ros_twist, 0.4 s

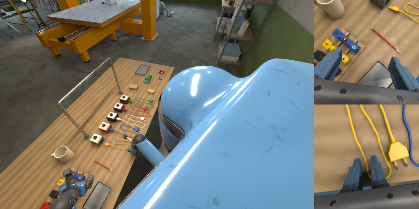R 412 -268 16, 37 9 -92, 24 -97 0, 20. L 469 33 185, 51 -29 -81, -71 -68 -20, 94. Camera 70 -66 928, 34 -55 -76, -85 -52 0

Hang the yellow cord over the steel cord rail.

right_twist: {linear: {x: -0.001, y: 0.001, z: 0.000}, angular: {x: 0.01, y: 0.00, z: 0.00}}
right_gripper: {position: 0.000}
left_twist: {linear: {x: 0.000, y: 0.000, z: 0.000}, angular: {x: 0.00, y: 0.00, z: 0.00}}
left_gripper: {position: 0.094}
